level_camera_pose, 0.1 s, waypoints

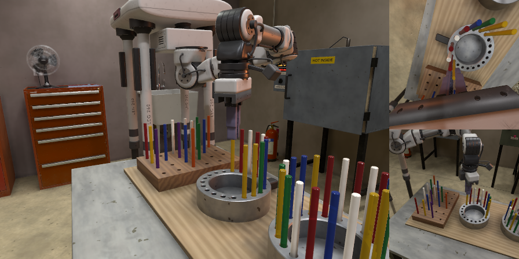R 83 144 562, 0 100 0, -45 0 -89, 7. Base. Camera 289, 0 23 97, 100 2 0
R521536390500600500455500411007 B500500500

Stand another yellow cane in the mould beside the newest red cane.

R521537390500600500454500411000 B501500500
